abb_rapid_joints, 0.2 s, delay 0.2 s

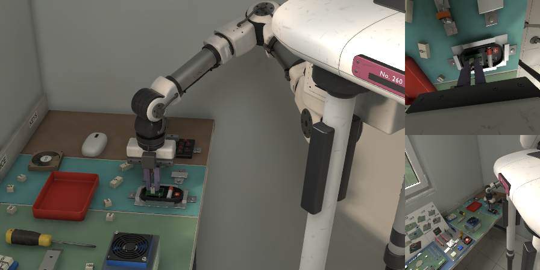R joints 25 105 -105 122 -85 70 -43, 582 222 40, 0 0 -100, -68 -73 0, 10. Torso joints 626. Base. Camera -424 853 901, 67 -53 -52, -61 -79 1
MoveAbsJ [25.1,104.7,-105.1,122.2,-85.2,69.7,-42.7], vmax, fine, tool0;
g_MoveTo 9.7;
Set_torso [625.6];
Set_base [0.0,0.0,0.0];

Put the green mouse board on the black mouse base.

MoveAbsJ [24.8,104.2,-105.9,122.1,-86.0,69.3,-42.4], vmax, fine, tool0;
g_MoveTo 19.7;
